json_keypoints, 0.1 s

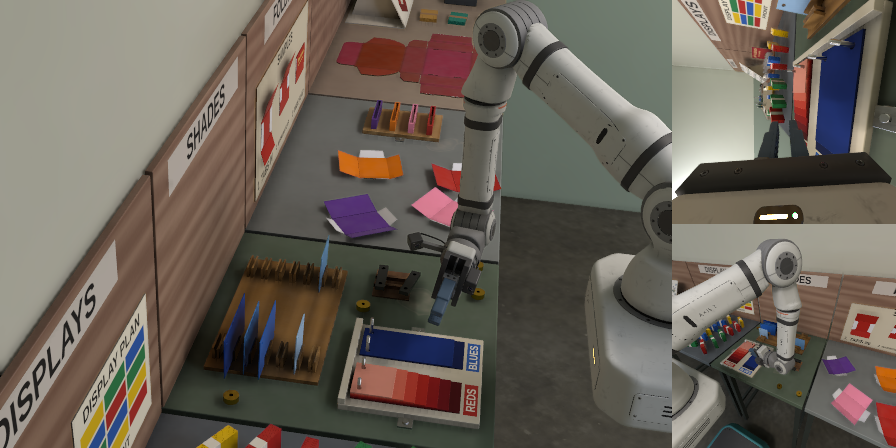R 413 -21 90, 20 95 -25, 12 -27 -95, 14. Base. Camera 413 1366 1067, 11 -85 -51, -99 -16 5
{"arm": {"points": [388.8, -135.0, 120.1, 411.0, -16.6, 106.7, 415.1, -26.0, 74.2]}, "base": [0.0, 0.0, 0.000]}

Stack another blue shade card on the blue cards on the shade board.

{"arm": {"points": [432.4, -131.3, 133.8, 444.2, -12.6, 112.0, 452.9, -24.1, 81.2]}, "base": [0.1, 0.0, 0.000]}
